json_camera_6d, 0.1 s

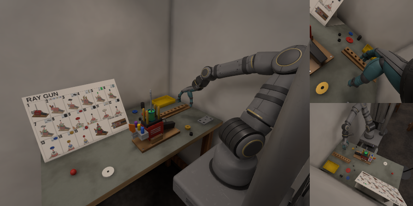R 174 -1 835, -8 93 37, -64 -33 69, 71, tips 13 -3 104, 20 81 105, 5 81 105. Base. Camera 507, -3 -89 -45
{"arm": {"position": [0.174, -0.001, 0.835], "rotation": [-0.762, 0.185, -0.621, -0.643, -0.330, 0.691], "gripper": 0.071, "thumb": [0.013, -0.003, 0.104], "index": [0.020, 0.081, 0.105], "middle": [0.005, 0.081, 0.105]}, "base": [0.000, 0.000, 0.000]}

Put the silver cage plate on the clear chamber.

{"arm": {"position": [0.254, 0.029, 0.866], "rotation": [-0.788, 0.239, -0.568, -0.616, -0.339, 0.711], "gripper": 0.071, "thumb": [0.013, -0.003, 0.104], "index": [0.020, 0.081, 0.105], "middle": [0.005, 0.081, 0.105]}, "base": [0.000, 0.000, 0.000]}
